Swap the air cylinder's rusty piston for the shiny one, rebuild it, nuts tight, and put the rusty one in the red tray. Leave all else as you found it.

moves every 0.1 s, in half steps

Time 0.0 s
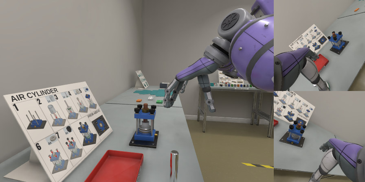C509 R573537455500600500415500552096t515488623i521606624m504606625r487607622e644509495 L538532365500600500585500448096t515512623i521394624m504394625r487393622e567525289

hold
R500496500 L500496500
R500484500e496496498 L500484500e495494507
R502468499e496486498 L502468499e494484508
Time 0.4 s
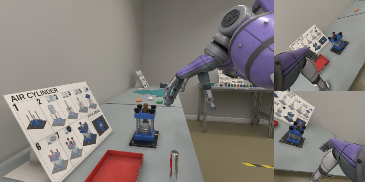C509 R573534455500600500415500552096t515488623i521606624m504606625r487607622e644509495 L538529365500600500585500448096t515512623i521394624m504394625r487393622e567525290

R502456499501500502500e497472497 L502456499501500502500e494476511
R500448500e498464494 L500448500e489472515
R500450500e498466494 L500452500e489472518
R500454500e500464494 L500454500e492470515
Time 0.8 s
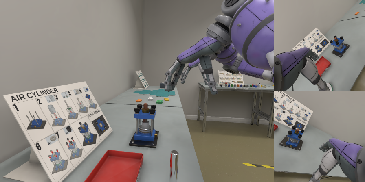C509 R573523455499600501415499552096t515488623i521606624m504606625r487607622e643502494 L538519365499600501585501448096t515512623i521394624m504394625r487393622e565519293

R500458500e502462496 L500458500e497466508
R500462500e503464497 L500462500e500466506
R500456500e503460495 L500458500e498464507
R500462500e505464496 L500462500e500466506
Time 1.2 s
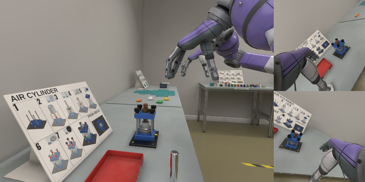C509 R573514455499600501415499552096t515488623i521606624m504606625r487607622e644493493 L538509365499600501585501448096t515512623i521394624m504394625r487393622e564511295

R500464500e505466496 L500462500e500468506
R500464500e505466496 L500464500e501468504
R500470500e505470496 L500470500e503470503
R498482501e505476496 L498482501e506476500
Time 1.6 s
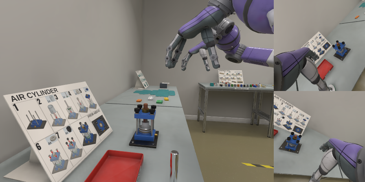C509 R573507455499600501415499552096t515488623i521606624m504606625r487607622e645486492 L538502365499600501585501448096t515512623i521394624m504394625r487393622e564504296

R498496501499500498500e503490497 L498494501499500498500e504486499
L498502501
hold
R500496500
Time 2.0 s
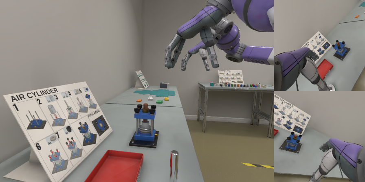C509 R573507455500600500415500552096t515488623i521606624m504606625r487607622e645485492 L538503365500600500585500448096t515512623i521394624m504394625r487393622e565503295

hold
hold
B501499501
B503496503
B504493505
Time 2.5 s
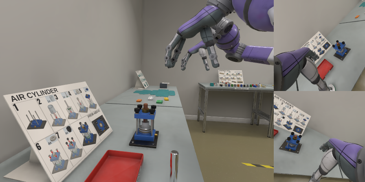C509 R572507455500600500415500552096t515488623i521606624m504606625r487607622e644485492 L538502365500600500585500448096t515512623i521394624m504394625r487393622e565503296

B506490506
B508487508
B510484510
B511482512
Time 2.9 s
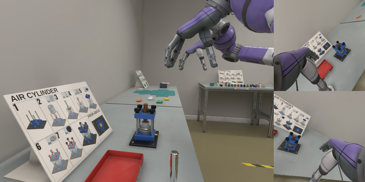C509 R570507459500600500413500550096t515488623i521606624m504606625r487607622e642485498 L538502368500600500587500450096t515512623i521394624m504394625r487393622e567503300

B513480513
B515477514
B516474516
B517473518
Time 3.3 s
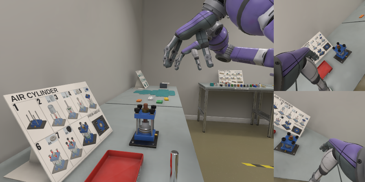C509 R566507467500600500411500546096t515488623i521606624m504606625r487607622e636485509 L538502374500600500589500454096t515512623i521394624m504394625r487393622e570503307

B519471519
B520469520
B521467521
B522466522
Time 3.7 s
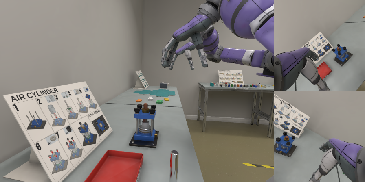C509 R560507477500600500409500541096t515488623i521606624m504606625r487607622e627485522 L538502382500600500591500459096t515512623i521394624m504394625r487393622e574503317

B523464523
B523463524
B524463525
B525463525
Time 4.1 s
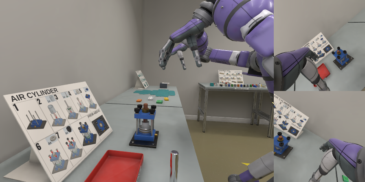C509 R552507488500600500406500534096t515488623i521606624m504606625r487607622e616485538 L537502392500600500594500466096t515512623i521394624m504394625r487393622e578503330

B525462525
L498500501 B524462524
B525462525
B525461525
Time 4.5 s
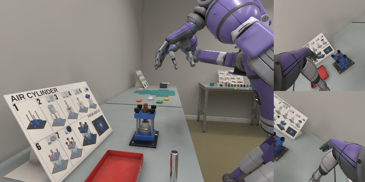C509 R543507499500600500404500526096t515488623i521606624m504606625r487607622e602485554 L535502402500600500596500474096t515512623i521394624m504394625r487393622e580503343

B524462524
B524463524
B524464524
B523464524
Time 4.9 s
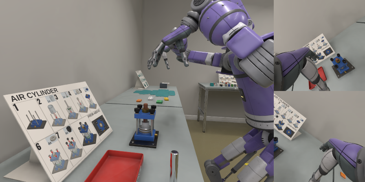C509 R533507509500600500402500519096t515488623i521606624m504606625r487607622e588485568 L532502412500600500598500481096t515512623i521394624m504394625r487393622e582503356

B522465523
B521467521
B520469520
B519471519
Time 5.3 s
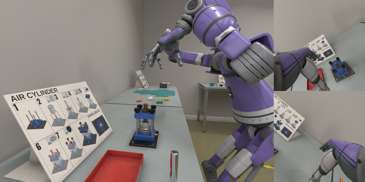C509 R524507517500600500401500513096t515488623i521606624m504606625r487607622e575485580 L529502420500600500599500488096t515512623i521394624m504394625r487393622e583503368

B518472518
B516474516
B515476516
B514478515
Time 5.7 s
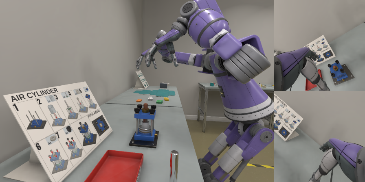C509 R516507523500600500400500507096t515488623i521606624m504606625r487607622e564485589 L527502427500600500600500493096t515512623i521394624m504394625r487393622e583503378

B512481512
B510484510
B508487508
B507489507
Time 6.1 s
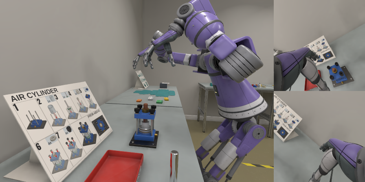C509 R511507526500600500400500504096t515488623i521606624m504606625r487607622e556485594 L525502431500600500600500496096t515512623i521394624m504394625r487393622e583503384

B505492505
B503495504
hold
hold
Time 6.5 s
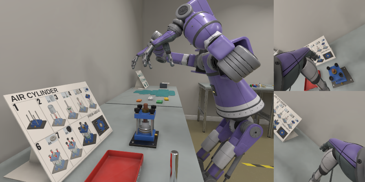C509 R509507528500600500400500503096t515488623i521606624m504606625r487607622e554485595 L524502432500600500600500497096t515512623i521394624m504394625r487393622e583503385

hold
hold
hold
hold
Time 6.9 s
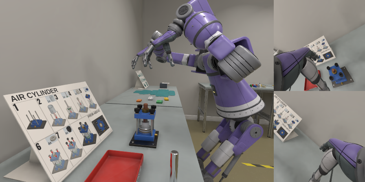C509 R509507528500600500400500503096t515488623i521606624m504606625r487607622e554485595 L524502432500600500600500497096t515512623i521394624m504394625r487393622e583503385

Li499500500m500513500r500505501
Li497500500m500539491r500528499
Li495500500m501555468r501560477
Li495500500m502544454r502557452
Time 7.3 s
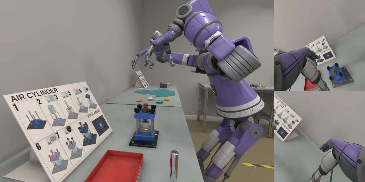C509 R509507527500600500400500503096t515488623i521606624m504606625r487607622e554485595 L524502432500600500600500497082t515512623i518395624m504436613r484430617e583503385

Lm502520462r506530449
Lr502506474
Lr500501493
Lr500500496
